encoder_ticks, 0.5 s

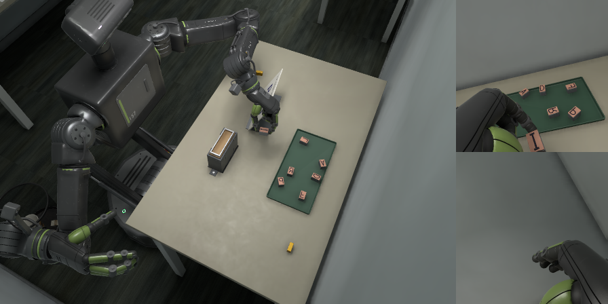R joints 33 49 47 114 -96 92 -116, 390 -414 368, 52 82 -24, 85 -49 17, 96, tips 15 -12 123, 21 106 124, 4 106 125, -13 107 122, -28 104 102. L joints 86 45 -71 120 59 -84 92, 495 106 150, 9 -36 -93, -97 -23 -1, 12, tips 15 -29 124, 15 -67 125, 6 -45 62, -10 -41 56, -22 -42 51. Torso joints 277. Base. Camera 715 -511 1079, -26 45 -85, 89 46 -3
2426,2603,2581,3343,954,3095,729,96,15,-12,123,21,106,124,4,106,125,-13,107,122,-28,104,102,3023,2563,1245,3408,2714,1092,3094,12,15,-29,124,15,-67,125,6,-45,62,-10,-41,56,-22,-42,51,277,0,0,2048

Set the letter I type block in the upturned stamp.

2428,2606,2579,3342,954,3094,731,96,15,-12,123,21,106,124,4,106,125,-13,107,122,-28,104,102,3051,2540,1262,3566,2783,1065,3140,0,16,-42,121,16,-55,122,6,-45,62,-11,-43,56,-22,-42,51,276,0,0,2048
